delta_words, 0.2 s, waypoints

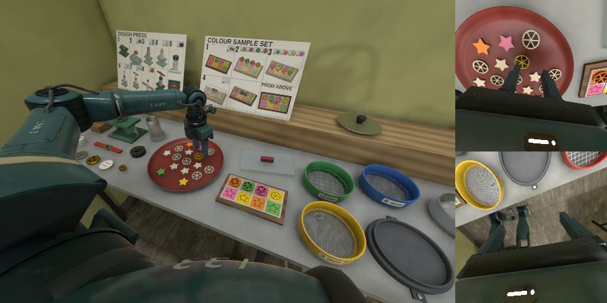R 377 261 32, 0 100 0, 87 0 -49, 110. L -103 424 481, -1 100 -1, 68 0 -73, 43. Base. Head 30 42. Camera 483, 0 67 74, 100 0 0

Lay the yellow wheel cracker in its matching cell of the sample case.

R right 0 L left 15 down 14 away 14 ccw 1 tipleft 1 B500500500 E500500
